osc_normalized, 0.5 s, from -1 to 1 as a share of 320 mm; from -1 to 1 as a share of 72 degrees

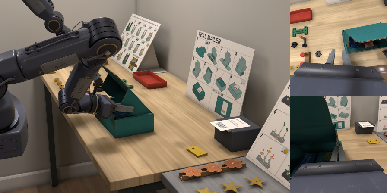R 526 -104 101, 96 0 -28, 0 -100 0, 2. L 465 153 197, 56 -2 -83, -24 -96 -14, 22. Base. Camera -15 -1427 640, 39 86 -33, 91 -41 0

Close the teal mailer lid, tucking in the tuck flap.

[0.000, 0.001, 0.001, 0.000, 0.000, 0.000, 1.00, 0.186, -0.044, 0.188, 0.242, 0.272, -0.576, 0.60, 0.000, 0.000, 0.000]
